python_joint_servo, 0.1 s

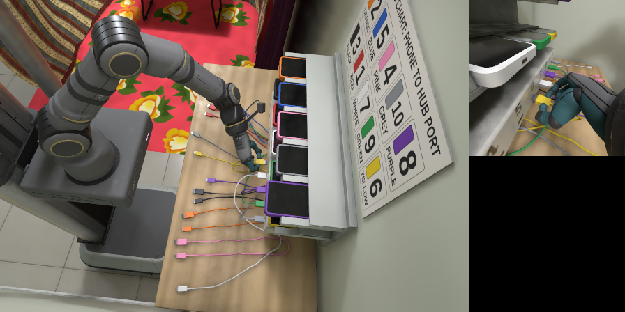R joints -25 36 2 107 110 -57 7, 526 59 69, 61 -6 -79, -10 -100 0, 6, tips 15 25 90, 15 51 91, 6 38 52. Torso joints 528. Base. Camera 459 -325 832, -1 46 -89, 99 10 4
arm.servo_j([-0.435, 0.635, 0.033, 1.873, 1.923, -0.988, 0.122])
arm.gripper.move(0.006)
arm.move_thumb(0.015, 0.025, 0.090)
arm.move_index(0.015, 0.051, 0.091)
arm.move_middle(0.006, 0.038, 0.052)
torso.move(0.528)
base.move(0.000, 0.000, 0.000)

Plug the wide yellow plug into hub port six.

arm.servo_j([-0.431, 0.641, 0.033, 1.859, 1.925, -0.989, 0.113])
arm.gripper.move(0.000)
arm.move_thumb(0.015, 0.029, 0.088)
arm.move_index(0.016, 0.046, 0.089)
